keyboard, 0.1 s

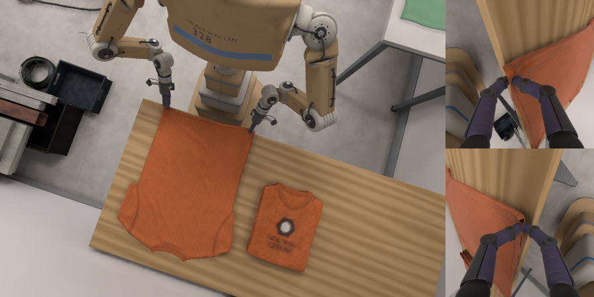R -267 1189 326, -9 79 -61, 11 62 78, 0, tips 0 -2 144, 0 8 148. L 133 1189 197, -29 79 -54, -37 -61 -70, 0, tips 0 -6 140, 0 -15 151. Base. Camera 1216, 0 99 10, 100 0 0

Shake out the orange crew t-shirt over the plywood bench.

R> d1 f1 w3 L> d1 f1 w1
